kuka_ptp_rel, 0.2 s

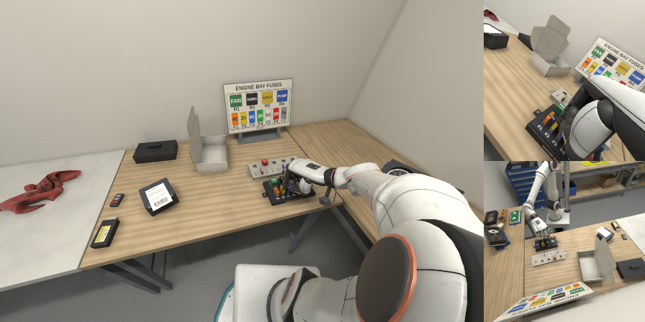R joints 33 -14 140 46 68 -126, 446 -16 86, 15 24 -96, 79 56 26, 0, tips 30 63 114, 25 67 177, 9 62 106, -15 57 94, -31 55 85. Torso joints 430. Base. Camera 22 159 641, 72 2 -69, 3 -100 0

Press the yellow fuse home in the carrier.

PTP_REL {A1 -0.05, A2 0.83, A3 0.78, A4 1.22, A5 -0.86, A6 -1.41}
